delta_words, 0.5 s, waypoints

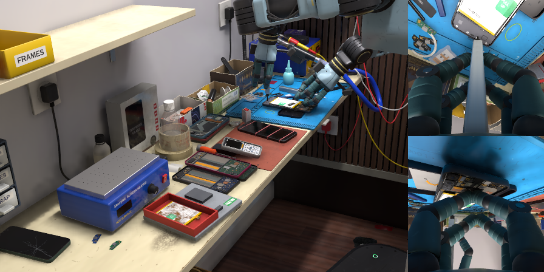R 274 605 1542, -71 70 6, -7 1 -100, 0, tips 17 -9 128, 19 1 126, -19 6 130, -19 -4 129. L 150 564 1607, -17 99 3, -3 2 -100, 7, tips 19 13 131, 19 -10 131, -19 -2 128, -19 8 131. Base. Camera 645, -2 42 91, 100 5 0

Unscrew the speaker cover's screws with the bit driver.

R down 10 away 2 tipaway 0 open 1t502510496i500487493m500480488r500518489 L right 3 down 7 away 1 tipright 3 close 7t500498499i502506498m500499501r500495497 B500500500
